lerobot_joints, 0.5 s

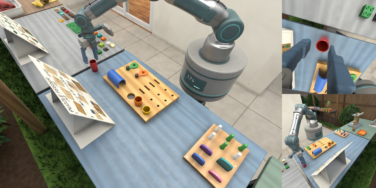R joints 44 59 61 0 61 -133, 544 -493 94, -1 2 -100, -100 1 1, 53. Torso joints 162. Base. Camera 853 294 729, -41 -47 -78, -76 65 1
{"j1.pos": 43.9, "j2.pos": 59.4, "j3.pos": 60.9, "j4.pos": 0.2, "j5.pos": 60.6, "j6.pos": -133.4, "grip.pos": 59, "t1.pos": 162.3, "forward.pos": 0.0, "left.pos": 0.0, "turn_left.pos": 0.0}

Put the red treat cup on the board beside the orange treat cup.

{"j1.pos": 44.0, "j2.pos": 61.9, "j3.pos": 60.9, "j4.pos": 0.2, "j5.pos": 58.0, "j6.pos": -133.5, "grip.pos": 59, "t1.pos": 162.3, "forward.pos": 0.0, "left.pos": 0.2, "turn_left.pos": 0.0}
